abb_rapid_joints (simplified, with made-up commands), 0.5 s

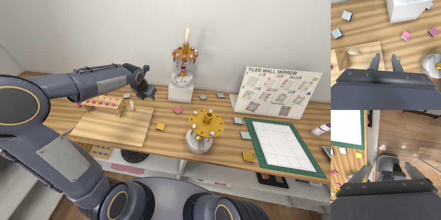R joints -3 -32 -27 88 -35 110 41, 117 -484 1192, 0 0 -100, -98 -21 0, 110. L joints -11 15 2 100 -23 45 6, 515 162 1052, 42 -13 -90, -29 -96 1, 33. Torso joints 494. Base. Head 8 49. Camera 48 10 1504, 65 9 -75, 14 -99 0
T_ROB_R: MoveAbsJ [-3.0,-32.0,-26.7,87.6,-34.9,109.8,41.3], v10, fine, tool0;
T_ROB_R: g_MoveTo 110.0;
T_ROB_L: MoveAbsJ [-11.1,15.3,1.8,100.1,-23.5,44.7,5.6], v10, fine, tool0;
T_ROB_L: g_MoveTo 33.4;
Set_torso [493.6];
Set_base [0.0,0.0,0.0];
Set_head [8.1,49.0];

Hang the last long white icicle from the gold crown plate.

T_ROB_L: MoveAbsJ [-5.9,19.9,-12.0,91.9,-24.0,57.5,32.0], v400, fine, tool0;
